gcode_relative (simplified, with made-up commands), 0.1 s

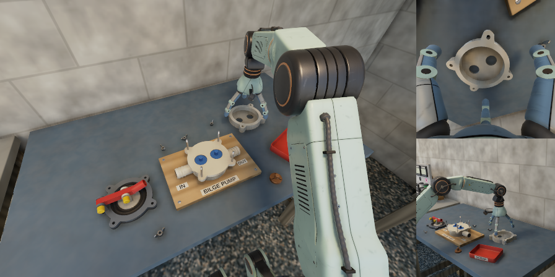R 550 -211 73, 0 1 -100, 86 51 1, 142, tips 0 -88 143, 76 44 143, -76 44 143. Base. Camera 55 177 546, 62 -28 -73, -41 -91 0

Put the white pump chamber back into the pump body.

G91 G1 X3.2 Y-4.6 Z-6.6
